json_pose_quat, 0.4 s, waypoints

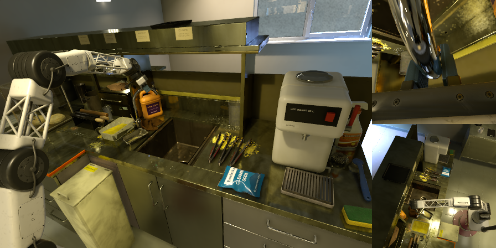R 1045 0 1162, 27 -32 -91, 76 65 0, 21. Camera -130 -727 1620, 81 32 -49, 31 -94 -11
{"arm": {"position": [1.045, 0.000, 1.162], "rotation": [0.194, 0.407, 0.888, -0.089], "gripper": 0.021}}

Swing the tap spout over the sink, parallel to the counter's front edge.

{"arm": {"position": [1.038, -0.005, 1.162], "rotation": [0.192, 0.447, 0.868, -0.100], "gripper": 0.001}}
